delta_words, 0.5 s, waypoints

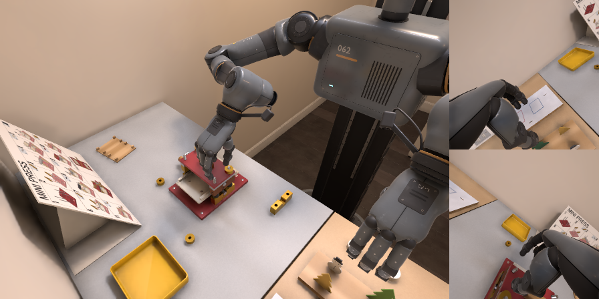R -36 511 483, -1 100 -1, -73 -1 -68, 29, tips 17 15 124, 26 77 125, 6 44 75, -13 40 66. L 225 410 217, -1 100 1, 71 0 71, 58, tips 17 -10 124, 27 -84 125, 6 -84 124, -16 -85 121. Base. Camera 666, -2 68 73, 100 3 0

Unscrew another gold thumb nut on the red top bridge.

R right 27 down 7 away 39 cw 8 open 1t500500500i500500500m500500499r500500500 L right 0 tipaway 0 open 1t500500500i500500500m500501500r500500500 B500500500
